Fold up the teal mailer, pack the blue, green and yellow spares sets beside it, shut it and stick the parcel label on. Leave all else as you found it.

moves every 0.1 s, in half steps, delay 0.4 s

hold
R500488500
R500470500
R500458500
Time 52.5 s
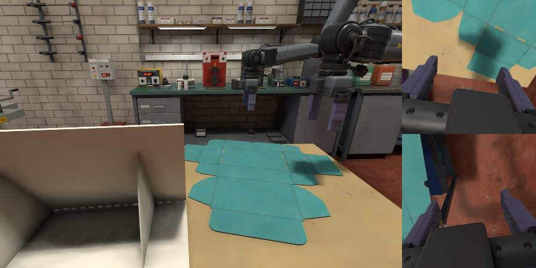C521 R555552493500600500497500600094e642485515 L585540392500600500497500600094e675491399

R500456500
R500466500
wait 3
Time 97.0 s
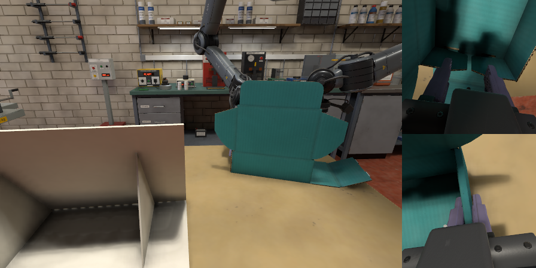C521 R529578416483585450404497526013e505481508 L585566404500600499526501596053e667487418

R489522505
R489530505
R489538505
R489544505
R491542505502500508507
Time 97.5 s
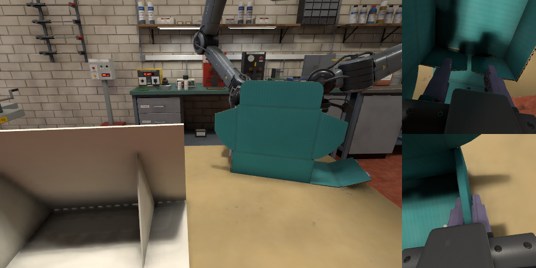C521 R529578416483585450404497527013e505481508 L585566403500600499526501596053e667487418

hold
R490532503498498507507
R490522503
R490510503
R490508503
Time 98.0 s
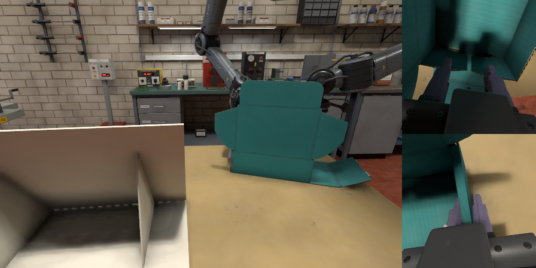C521 R529580416482586452404496528015e507481507 L585566403500600499526501597053e667487418

hold
hold
L519492509
L536476514503494501460
L554472511509474508460
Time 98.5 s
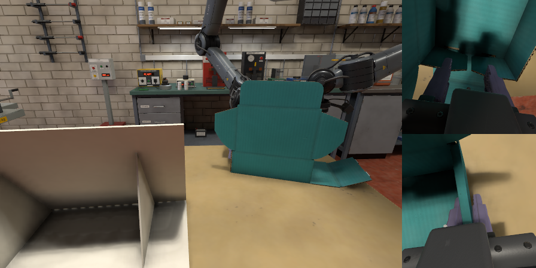C521 R529580416482586453404495527015e507482507 L585566403500600499526501597053e667487418

L568476502513452515460e567470567
L574486496517438520500
L569498487517432522462
L566508484519430519500
L566512477520430517500
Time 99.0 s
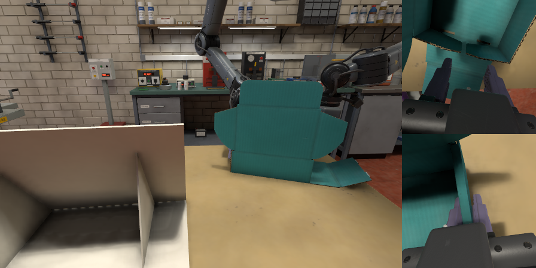C521 R528580416482586452404495527015e507482507 L594562405495600504512497599045e673485426

L564520472523430512500
L563526468523430507500
L560532465525428505500
L560540465528430504500
L547552469526440504500
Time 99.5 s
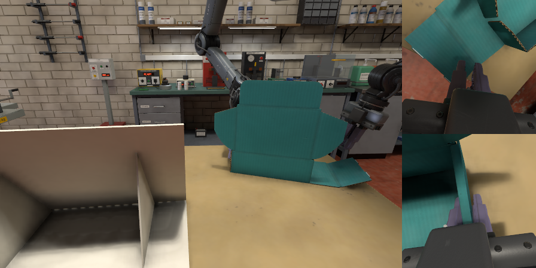C521 R528580416482586452404495527015e507482507 L614562401472596510452477585012e689475442

L530562476521454506500
L510558491513474507500
L492544500506492506500
L471522509505500517500
L459498511509500529500
